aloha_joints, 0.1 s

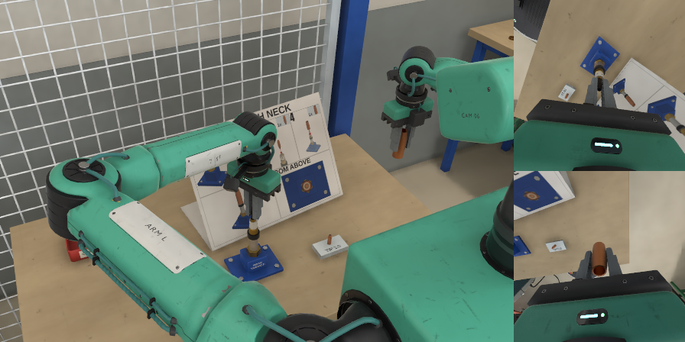R joints 80 55 -75 99 -95 98 -137, 601 -333 236, -1 -1 -100, 0 -100 1, 26. L joints 95 26 -102 97 -87 80 7, 585 72 184, 0 0 -100, 90 44 0, 9. Torso joints 724. Base. Camera -156 415 938, 71 -34 -62, -43 -90 0
[1.656, 0.457, -1.782, 1.696, -1.522, 1.388, 0.117, 0.08, 1.399, 0.956, -1.302, 1.724, -1.654, 1.717, -2.391, 0.24, 0.724, 0.000, 0.000, 0.000]

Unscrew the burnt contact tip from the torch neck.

[1.674, 0.460, -1.800, 1.708, -1.515, 1.368, 0.611, 0.00, 1.399, 0.957, -1.301, 1.726, -1.653, 1.717, -2.390, 0.01, 0.724, 0.000, 0.000, 0.000]
